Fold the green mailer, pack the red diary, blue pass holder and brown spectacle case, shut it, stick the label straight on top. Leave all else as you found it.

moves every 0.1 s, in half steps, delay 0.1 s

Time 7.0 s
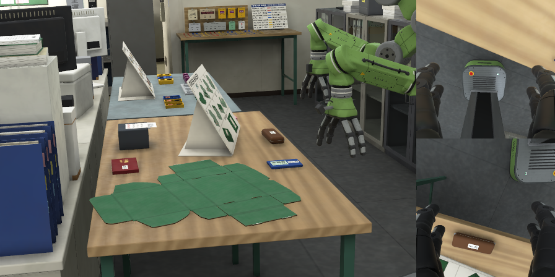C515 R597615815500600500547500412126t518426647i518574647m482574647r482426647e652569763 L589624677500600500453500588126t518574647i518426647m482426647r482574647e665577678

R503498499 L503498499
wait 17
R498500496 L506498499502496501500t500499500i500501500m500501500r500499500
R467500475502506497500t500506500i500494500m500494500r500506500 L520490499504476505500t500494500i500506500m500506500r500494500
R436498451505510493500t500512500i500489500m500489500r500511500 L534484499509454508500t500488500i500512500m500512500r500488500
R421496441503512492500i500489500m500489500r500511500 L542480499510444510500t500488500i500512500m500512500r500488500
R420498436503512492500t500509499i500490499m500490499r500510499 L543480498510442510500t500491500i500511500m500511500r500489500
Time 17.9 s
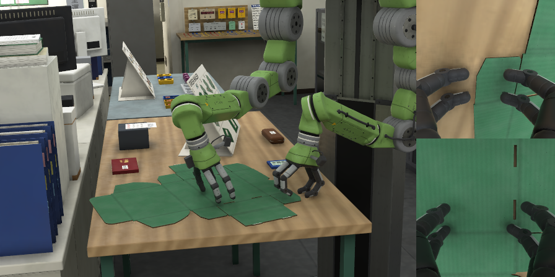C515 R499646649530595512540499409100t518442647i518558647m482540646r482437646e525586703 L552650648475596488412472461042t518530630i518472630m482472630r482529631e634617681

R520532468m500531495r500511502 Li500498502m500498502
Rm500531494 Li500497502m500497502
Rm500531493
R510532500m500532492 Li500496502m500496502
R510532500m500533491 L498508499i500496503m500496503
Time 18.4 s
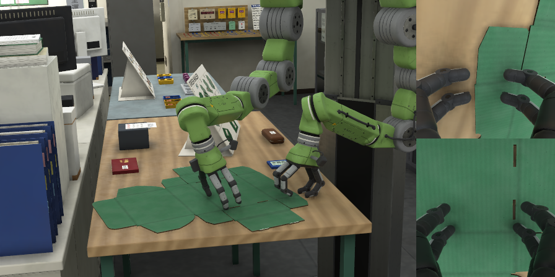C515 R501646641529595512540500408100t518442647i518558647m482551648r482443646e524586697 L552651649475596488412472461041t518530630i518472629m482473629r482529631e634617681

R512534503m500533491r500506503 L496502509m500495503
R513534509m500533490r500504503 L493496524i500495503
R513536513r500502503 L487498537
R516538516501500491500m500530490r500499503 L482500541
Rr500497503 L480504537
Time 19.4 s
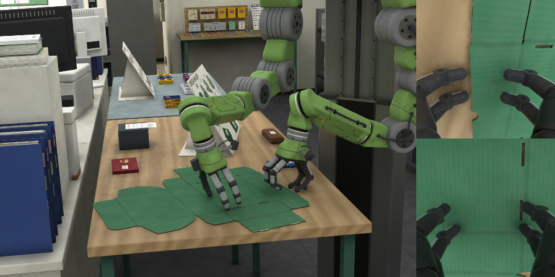C515 R501646642526596514541502409100t518442647i518558647m482560647r482451647e526586698 L545650660475596488412473461045t518530630i518469631m482469631r482529631e631617680

Rm500525491r500483500
Rm500525492r500482500 L495504494499500504500
Rm500525492r500480499 L496496495496500509500i500502500m500502501
Rm500525492r500479499 L498488496491500516500i500503500m500503501
Rr500477498 L499484497489500524500i500504500m500504500
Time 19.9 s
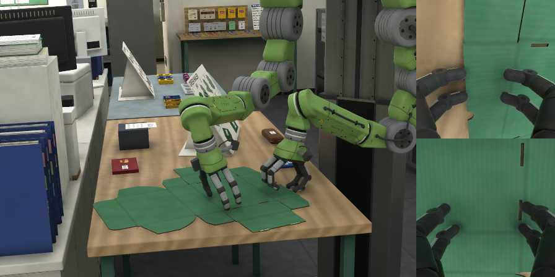C515 R501646642526596514541502409100t518442647i518558647m482559646r482450647e526586698 L544650659474596489412472461046t518530630i518468631m482467631r482529631e631618680

Rm500524492r500476497 L499480497487500530500i500505499m500505499
Rr500475497 L499478497486500534500i500506499m500506498
Rr500475496 L498476496485500536500m500507498
Rr500477496 L497476498483500535500i500507498m500508497
Rm500522494r500488496 L495474497485500536500i500503499m500510497
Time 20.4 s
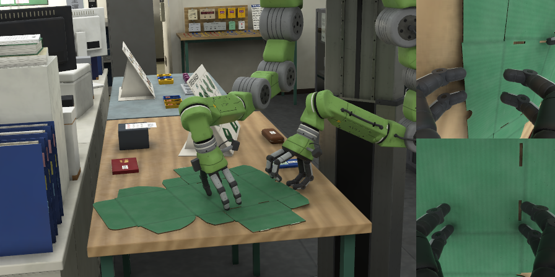C515 R502646642527595513539502408100t518442647i518558647m482561645r482435647e526587699 L544644659450584478423445466044t518530630i518470631m482465632r482529631e647618682

Rm500516496r500501500 L495472497487500533500i500499500m500501500
Rm500514497r500508502 L492468494489500526500m500498501
Rm500513498r500512503 L482466490493500517500m500497501
Rm500511499r500516504 L481472489
Rm500509499r500520505 L511502502503500492500i500499500
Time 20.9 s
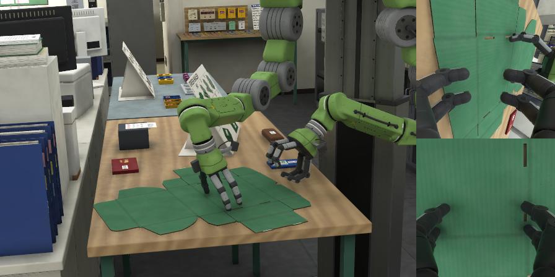C515 R502647643529595511539499408100t518442647i518558647m482566644r482422642e526588700 L541635658431566469440425474042t518530630i518471631m482472631r482529631e658616681

R508522503m500507500r500523506 L543534515510500478500t500501500i500498500m500498500r500501500
R494498508m500505500r500527506 L540544516512500472500
R477474516m500502501r500530506 L518536510513500470500
R443474526m500495502r500526504 L500528507514500469500r500501500
R418486538m500488502r500503501 L493524510514500469500
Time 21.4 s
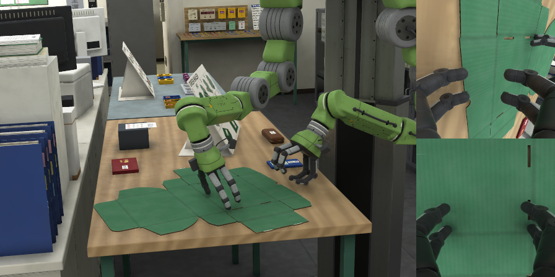C515 R501646644530594513540500408100t518442647i518558647m482572644r482438646e524585700 L547641661442577474430436469044t518530630i518470631m482470631r482530631e655616681

R420504539m500488502r500493500 L492522512512500469500
R438514530m500491501r500489499 L492520512512500469500
R465528515 L493522507514500469500
R486536503m500498500e489508495 L494522505513500470500e456502497
R498534503e497512498 L498514503508500481500e457500495
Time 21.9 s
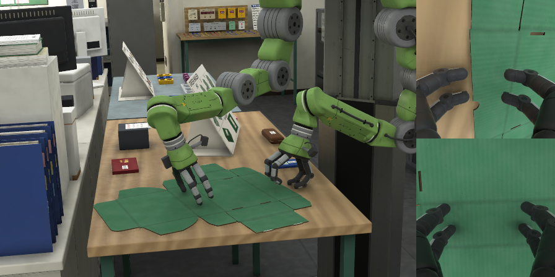C515 R482646652532594513540500408100t518442647i518558647m482559647r482443646e515582700 L546648663469594486414465462045t518531630i518469631m482470631r482530631e637618680

Re499514502 L496506499e480504498
Le494504498
R501532506m500499501
Rr500500502
hold
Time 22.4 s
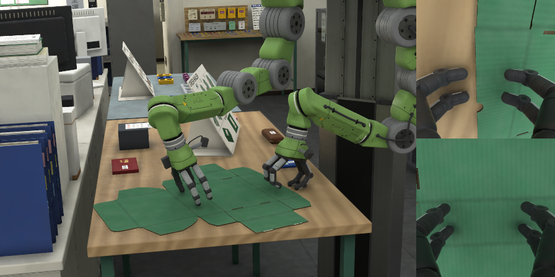C515 R482646651530595513540500408100t518442647i518558647m482558646r482441645e514582700 L546650664476596489412474461045t518531630i518469631m482470631r482530631e631618680

L492502497
L489502498
Rr500501502
hold
Rm500499502
Rr500501503
R503526507
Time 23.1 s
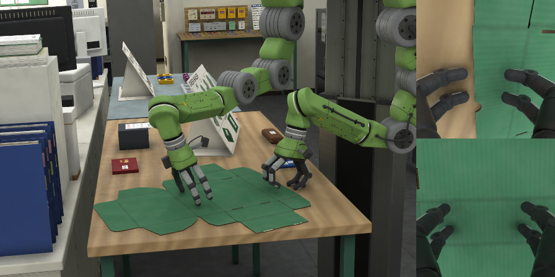C515 R482646651529595513540500408100t518442647i518558647m482558646r482441646e514582699 L545650664476596489412474461045t518531630i518469631m482470631r482530631e630618680

R520504499503498495500m500500501r500502502
R544486492
R573484497501498496500
R583488503r500500499
R569506509m500500499
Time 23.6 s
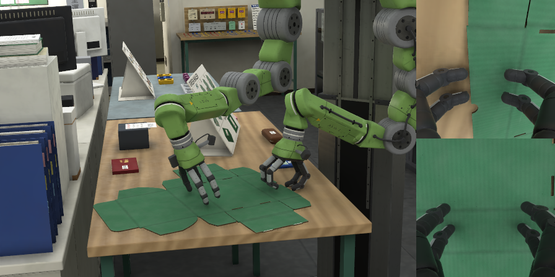C515 R487644650531594514541500409100t518442647i518558647m482558647r482442648e520582701 L544650663477597489412474461045t518531630i518470630m482470630r482530631e630618680

R543522505 L504500501t500499500i500501500m500501500r500499500
R519534501r500499499 L499502497
R504538501 L496504495499500502500
R504538505m500503500r500503500 L496504495501498503500
Rm500505501r500505502 L495504494501498503500
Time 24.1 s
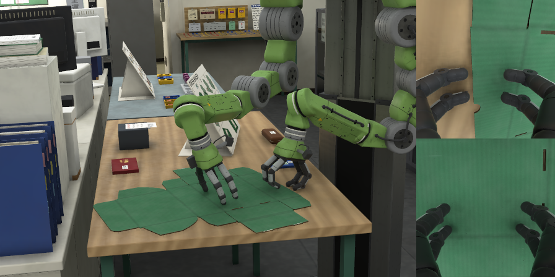C515 R500646650530595513541499409100t518442647i518558647m482554646r482438645e526587704 L545650663476596489412473461043t518530630i518470630m482470630r482530631e631618680

R501538506m500505501r500506502 L488504492
L484504491
Rm500507502r500508503 L482504490m500500501
L482504490i500500501
Rm500508501r500509503 L486504493i500500501m500500501
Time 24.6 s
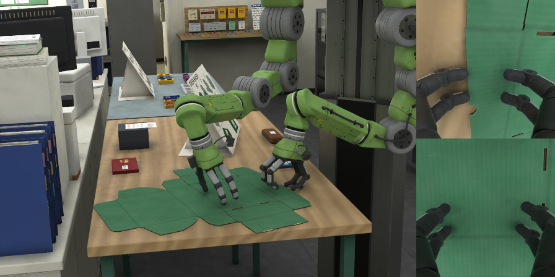C515 R500646650529595512541499409100t518442647i518558647m482555646r482438645e526587704 L543650662475596489413472460043t518530630i518470630m482470630r482530631e629618679

Rm500509501r500509503
Rr500510503 Li500503501m500503500
Rm500510500r500511503
Rm500511500r500511503 Lm500504500
Rr500512504 Li500504500m500505500
Rm500511500 Li500505500
Rm500512499r500513503 L487506494
Rm500513499r500513503 L486506493499500502500i500506500m500506500
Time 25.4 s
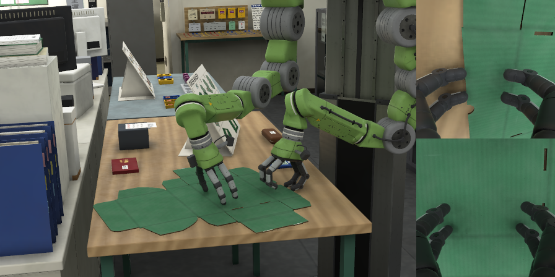C515 R500646650529595512541499409100t518442647i518558647m482555647r482439646e526587704 L543650662475596489412473460045t518530630i518468631m482468631r482530631e628618679

Rm500513498 L487502494497500505500
Rm500513498r500514503 L487496494496500509500i500507500m500507500
Rm500514498 L487494494496500509500i500508500m500508500
L490490493495500511500m500509499
Rm500513498r500514502 L492488494492500519500i500509498m500509498
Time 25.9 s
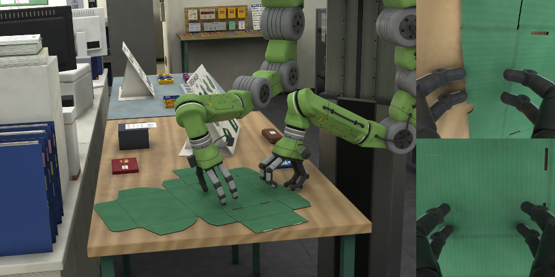C515 R499646650528595512541500409100t518442647i518558647m482557647r482441647e526587704 L543649662471595487413468461046t518530630i518468632m482468632r482530631e630618680

L491486496489500526500
L491484496487500530500i500510497m500510497
L491482496488498528500
L489488495493500517500i500510496m500510496
L487494494497500508500i500510496m500510496
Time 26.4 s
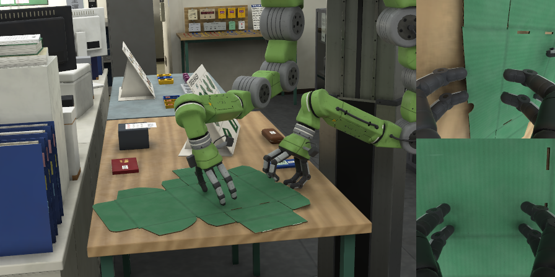C515 R499646651528595513541500409100t518442647i518558647m482559646r482442646e526587704 L543645662453586478422448465045t518530630i518469632m482469632r482530631e643618681

hold
Rm500510499
hold
Rr500514503
L486496493497500508500m500508499
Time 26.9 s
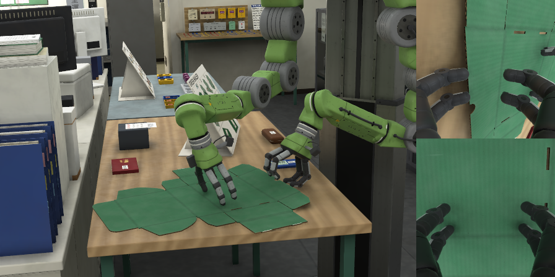C515 R499646650528595512541500409100t518442647i518558647m482559646r482442646e526587704 L543645662451584477423446466042t518530630i518471630m482471629r482530631e645618681

Rm500509499 L486488493492500519500i500507499
L486478493488500528500
L484474491488500531500m500507500
L481472489488500528500
Rm500508500 L476472489490500522500i500506500
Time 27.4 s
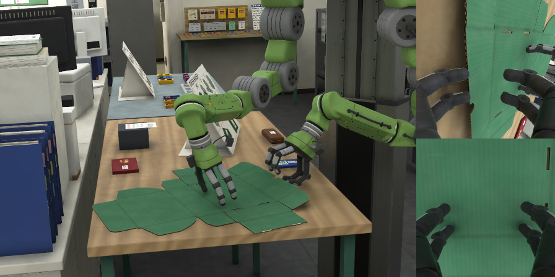C515 R499646650528595513541500409100t518442647i518558647m482559646r482442646e526587704 L543641662439574472433433470042t518530630i518472629m482472629r482530631e654617680

L471474485493500517500
L470476484i500497501m500499501
Rm500508500 L491488492501500498500i500494501m500495501
L529518508506500485500i500494501m500494501
R503526502m500507499 L547540513511500474500t500501500i500495501m500494501r500501500
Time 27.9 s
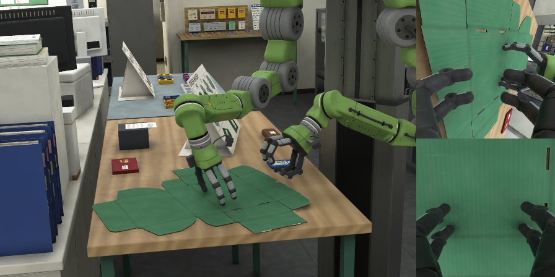C515 R499646650528595512541500409100t518442647i518558647m482559647r482442647e526587704 L538634659431565469440424473039t518530630i518475630m482475630r482530631e654617680

R491500499 L533542508513500470500
R469484496m500506499 L511534502513500470500m500498500
R438484491m500499500r500509501 L498526499514500469500
R429494495m500494501r500493499 L496522499514500469500
R443508498m500493501r500489498 L497522501514500469500
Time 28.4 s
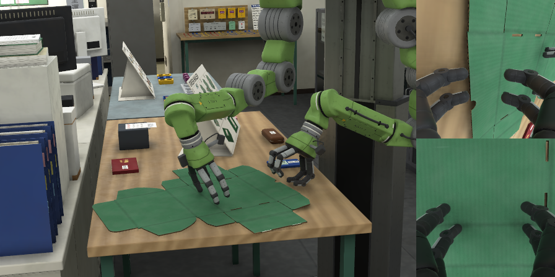C515 R492644649531594515541500409100t518442647i518558647m482565646r482454649e520583701 L545644661450584478424445466044t518530630i518470631m482470631r482530631e649618681

R467520499m500495500r500489498 L499522502514500469500
R486530500r500493498 L497522501513500470500
R496534502 L496518499510500475500
R498534506r500497500 L496512499505500486500
Rr500497501
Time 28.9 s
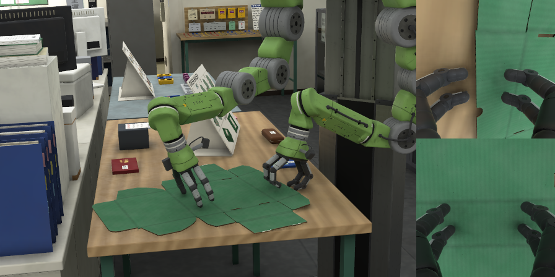C515 R483646648531594514541500409100t518442647i518558647m482558646r482443646e514582697 L546650662474596488412472461044t518531630i518470631m482470631r482530631e632618680

Rm500500501
hold
hold
R512506508m500501502
R531484512502500497500r500496502
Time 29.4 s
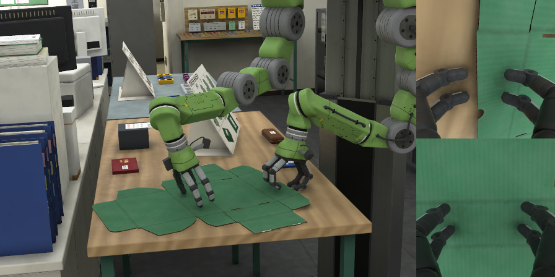C515 R483646648529595514541500409100t518442647i518558647m482558646r482443646e514582697 L546650662476596489412473461044t518531630i518470631m482470631r482530631e631618680

R559482509r500498501
R576488509m500499500r500501500e546506524 L503500502500500500500e502502501
R569506509r500503499e538512519 Le500500500
R544520506 L504500501m500499501
R520532502 L498500496
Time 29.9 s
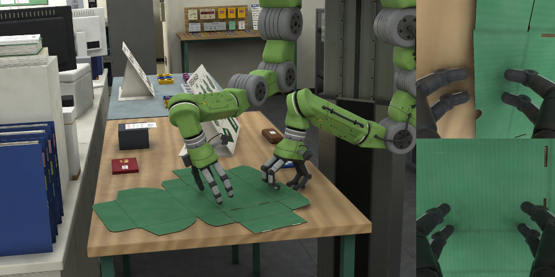C515 R498645650530594514541500409100t518442647i518558647m482558647r482442647e524584703 L545650662476597489412474461044t518531630i518470631m482470630r482530631e630618680

R504538501 L492502494
R502538504m500502500 L491504496
Rr500503502 L488504492
R501538506m500504501r500504503 L481504489
L478502490499500502500
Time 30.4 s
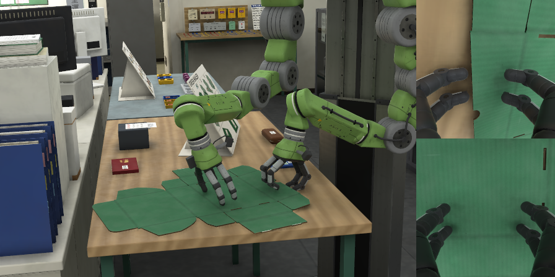C515 R499646649529595512540499409100t518442647i518558647m482555646r482439645e525587703 L544650661476596489412474461045t518531630i518470631m482469631r482530631e629618679

Rm500505501r500506503 L486496493494500513500
Rm500506501 L492490494489500526500m500501500
Rm500507501r500507503 L495486497486500534500m500502499
L497482498485500536500m500502499
Rm500508501r500508503 L497482498485500533500i500502499m500502499
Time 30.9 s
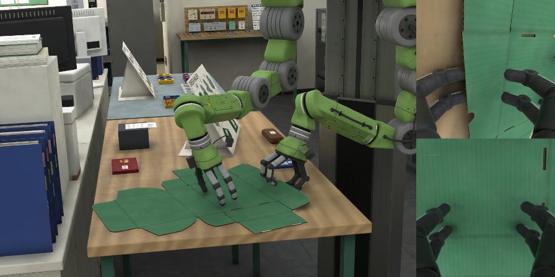C515 R499646649529595512541499409100t518442647i518558647m482555646r482439646e525587703 L542647660458589481419454464046t518531630i518468631m482468631r482530631e636619680

Rr500508503 L493484495487500530500m500502499
Rm500509501r500509503 L486482493492500522500i500502499
L478482490498500506500m500502499
Rm500510500r500509503 L471484485505500486500m500503499
L464482482511500474500i500503499
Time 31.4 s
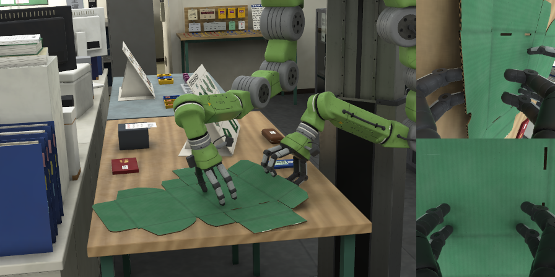C515 R499646649529595512540499409100t518442647i518558647m482555647r482440646e525587703 L540642659443578474429437468046t518531630i518468631m482468630r482530631e647618681

Rm500511499r500510502 L458478481514500469500
L458474481514500469500
Rm500512499 L470482487509500480500i500504500m500504500
Rr500510503 L484492491
Rm500510499r500511503 L492498494502500497500
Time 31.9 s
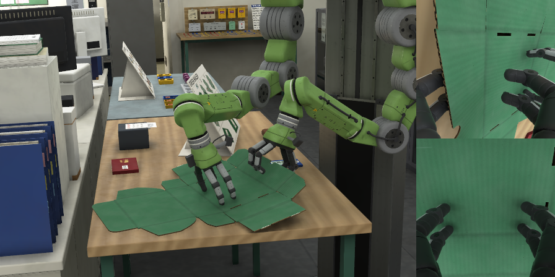C515 R498645649528595512540500408100t518442647i518558647m482558647r482441646e525587703 L533637656462591482417458463047t518531630i518468631m482468631r482531631e623617678

Li500505499m500505499
Lm500505499
L493506495i500505498
Rr500511503 L506528502503500495500m500505498
Rr500512503 L520552506504500491500
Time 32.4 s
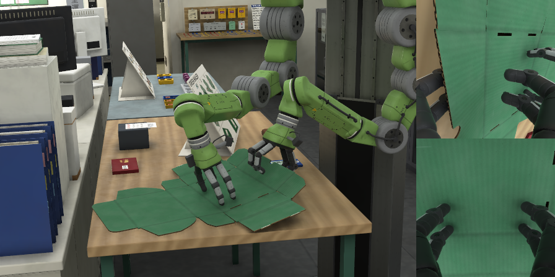C515 R498645649528595512540500408100t518442647i518558647m482559646r482441646e525587703 L533637656462591483417459463046t518531630i518469631m482469631r482531631e622617678

Rm500508499 L522556508505500489500i500504499
R506536509 L517544504506500487500
R506510516 L509526501
R508486530m500506500 Li500501500m500501500
R515482556500498493500m500499501e520478545 Li500499500e500500500
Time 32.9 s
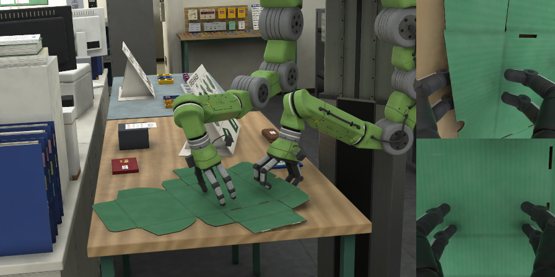C515 R498645651529595514541502409100t518442647i518558647m482566646r482447648e525586704 L538649658470594486414467461042t518531630i518473630m482472630r482531631e627618679

R519488581m500493501r500499500e530482562 L502498504i500498500m500499500e498502499
R521502580m500492501r500492498 Li500497501m500498501
R514516558m500494500r500491498 Lm500497501
R507530529r500493498 Lm500497501
R502538511r500496499 L498498496i500499500
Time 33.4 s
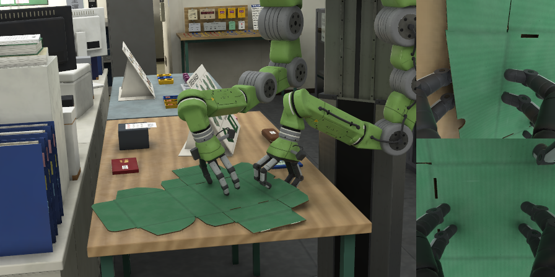C515 R502645668531594513541499409100t518442647i518558647m482559647r482447647e532585717 L538649658470594486414467461044t518530630i518470631m482470631r482531631e627619679

R503536507r500495500 L492476494498500503500
Rr500495501 L480454491498500506500m500500499
L466446486498500506500i500501499m500501499
Rm500501501r500495501 L461452483498500503500i500502498
Rr500494501 L472470488i500503498m500504498
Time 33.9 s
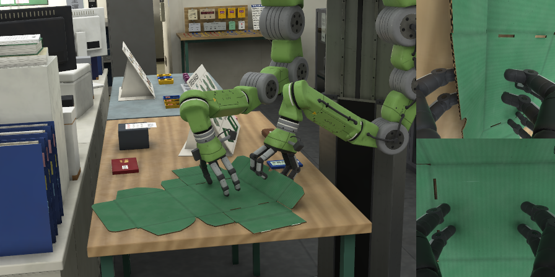C515 R502646667529595513541500409100t518442647i518558647m482557646r482444646e533586718 L534640656466593485416462462048t518531630i518467632m482466632r482531631e623617678

Rm500501502 L489492498i500504498
Rr500493502 L511520505503500492500i500505498m500505498
R497530508 L525544513506500485500i500505498m500505498
R491506499r500492501 L525552513507500483500i500505498m500505498
R480482486m500502501 L517550507507500486500
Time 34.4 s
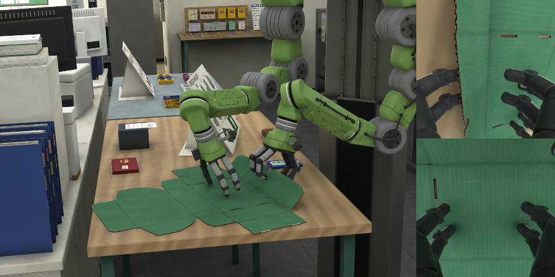C515 R502646667529595513541500409100t518442647i518558647m482557647r482445647e533586718 L536643657471595487414468461045t518530630i518470630m482470630r482531631e621617678

R457478461r500496499 L508530503504500491500
R441484440r500503500 Li500499501m500499501
R439494434m500499499r500504500 Li500498502m500498502
R441498438r500504500
R454508451 Li500498501
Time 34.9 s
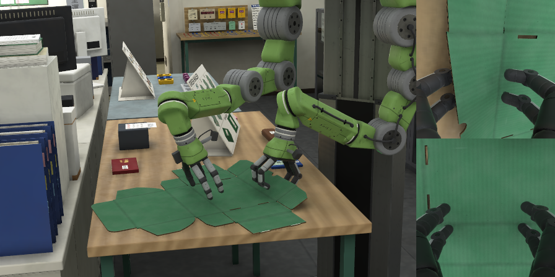C515 R488643654532593515541501409100t518442647i518558647m482558647r482440647e521581705 L537648658476597489412474461044t518531630i518471630m482471630r482531631e622617678

R468520469 L502502501m500499500
R484530484
R495532494
R501534503
hold
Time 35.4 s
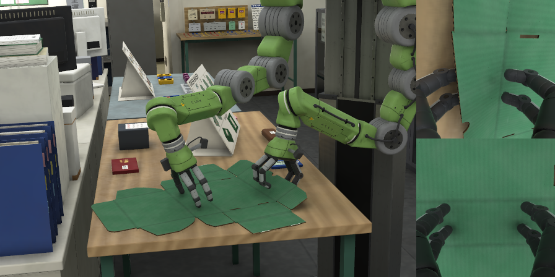C515 R482646647531594514541500409100t518442647i518558647m482557646r482439646e513580696 L538648658476596489412474461045t518531630i518470631m482470631r482531631e622617678

Rm500501501r500504501
hold
Rr500506502
Rm500502501r500507502
Rm500503502r500507503 L492486494
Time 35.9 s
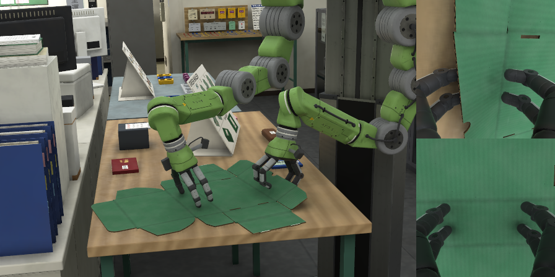C515 R483646647530595513541499409100t518442647i518558647m482557646r482439645e513581697 L538648658476596489412474461045t518531630i518470631m482470631r482531631e622617678

Rr500508503 L482458490503500499500
L476432486504500498500
Rr500509503 L470416480505502496500
Rm500503501r500509503 L464410475507502497500
Rr500510503 L457410471507500497500
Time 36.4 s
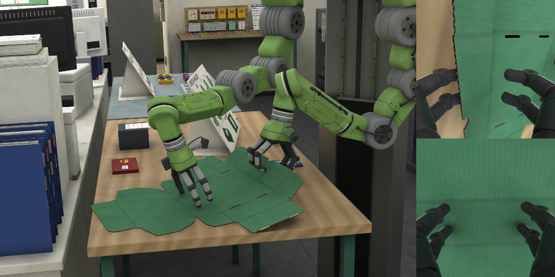C515 R482646647530595512541499409100t518442647i518558647m482557647r482439646e513581697 L534632656477597492412475461045t518531630i518469631m482469631r482531631e614613676

L449414468506500499500
Rm500504500r500510502 L443418466507500505500i500501499m500502499
Rr500511502 L440424464506498512500
L435432460504498522500i500502499
Rr500511502 L429440459504498527500
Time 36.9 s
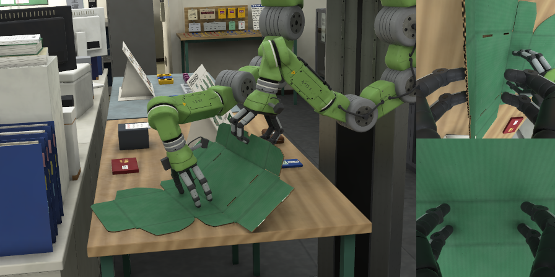C515 R482646647529595513541500409100t518442647i518558647m482558647r482440646e513581697 L521610648471596497413472458045t518531630i518469630m482468631r482531631e597598669

L425444458505496525500m500503499
Rr500511502 L457472475
L517518507499502494500
Rr500512503 L559554531496504481500i500501500m500502500
Rr500513503 L569570538495502472500
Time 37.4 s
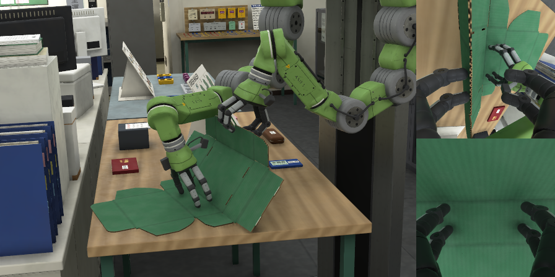C515 R482646647530595513541500409100t518442647i518558647m482558647r482440646e513581697 L515604644463593497416465458044t518531630i518470630m482470630r482531631e589597664

L564574537496502473500m500501501
L564572537496502481500i500499501m500500501
R498510506502498497500t500505500i500494500m500495500r500509501 L566548535497498491500t500504503i500494505m500495505r500505504
R492470509500498500500t500511500i500489500m500489500r500513500 L567508536498490496500t500507509i500492511m500487514r500511512
R478438511494490505500t500511500i500488500m500488500 L553470536501474498500t500515516i500489514m500487516r500511514
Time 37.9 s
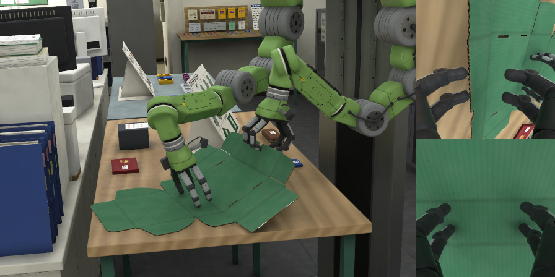C515 R481645648529595514541501409095t518444647i518556647m482558647r482446647e513580697 L533619654477597494412476458049t518532632i518467633m482468633r482533633e606602673

R462424520489478512500t500508500i500488497m500488499r500510497 L528448536506454502500t500517513i500486511m500486511r500513511
R450436531488468518500i500488491m500488492r500512490 L500452529509438504500t500518507i500481507m500483504r500517506
R439450533485460519500t500503499i500487486m500488489r500513486 L473476518513434506500t500512501i500485502
R431462530485456519500t500505496i500489487m500487486r500511487 L456494508514434507500r500510501
R430466527486454520500t500508491i500496493m500496493r500503493 L450502502516434509500t500504500i500496500
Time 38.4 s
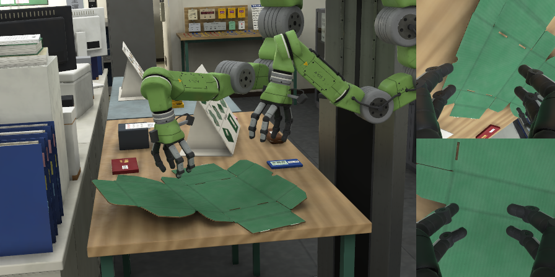C515 R468629654513599507564497423063t518455646i518535636m482537638r482465636e514574702 L534609661477597490444478420095t518555647i518444647m482444647r482556647e611593677

R433470527488454518500t500509489i500497497m500496495r500503497 L451502500516434509500t500502500
R440476527489452512500t500511490i500500499m500501500r500500499 L453500504515434510500
R446484526494450508500t500510498i500492496m500491496r500509496 L455500505515434510500
R449492525497450505500t500497503i500499499m500499498r500501499 L455500505515436510500
R450498524499450502500t500498499 L456506504515438510500
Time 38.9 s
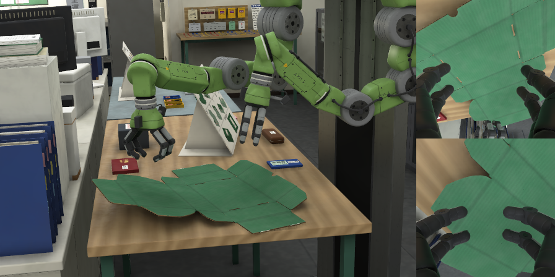C515 R450623660500600500591500459042t518470635i518528630m482529631r482472630e510571708 L520610661476597489503489401100t518558647i518442647m482442647r482558647e598594676

R452500520500448500500t500501495i500499500m500498499r500501500 L462518503514444512500
R450500519499448502500t500509495i500489497m500488496r500511497 L472540502509458511500
R452500520499448502500t500502496i500501501m500501501r500499501 L487566501502478511500
R464498517501460503500 L499584502498490513500
R486496510501482503500 L506590502495496518500
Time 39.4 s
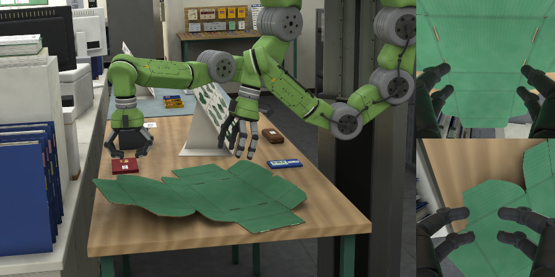C515 R435624666501600500600499506037t518472631i518525629m482525629r482475629e501566708 L511621661472595487540499408100t518558647i518442647m482442647r482558647e591604676

L512588503491500523500
R504496501i500502500m500501500 L518582505487502525500
R504498501500500500500r500499500 L517570507488500528500
L515560506487500530500
L514548505486500531500
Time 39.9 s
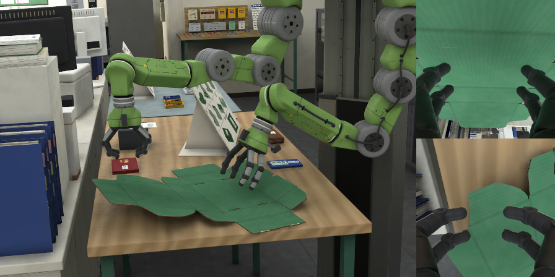C515 R435623667500600500599500510045t518469631i518530631m482530631r482470631e500565708 L513642662452585478541500409100t518558647i518442647m482442647r482558647e611619679

L512536503486500534500
L512528503488502528500
hold
hold
hold
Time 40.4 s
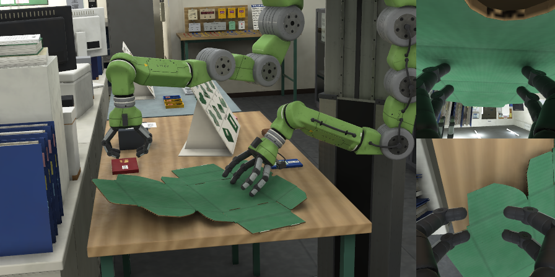C515 R435623667500600500599500510045t518469631i518531631m482530631r482470631e499565708 L514644663434570471542501409101t517559646i518442646m482442647r482558647e629622680

hold
R492532494501500498500e487520494 Lt502498501e503500499
R484564491503500495500e473536486 Le506500502
R480578491503502492500e468534483 Le507500500
R481572492502502494500
